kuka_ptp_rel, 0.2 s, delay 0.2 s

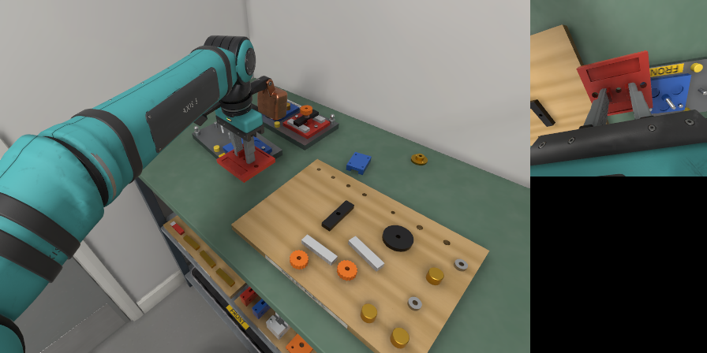R joints -35 8 88 0 85 28, 619 389 107, 0 -1 -100, -12 99 -1, 33. Camera 359 -126 560, 38 63 -68, 81 -58 -8

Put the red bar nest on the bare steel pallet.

PTP_REL {A1 -2.27, A2 4.19, A3 -6.14, A4 -0.26, A5 2.11, A6 2.99}
GRIP(22.9)
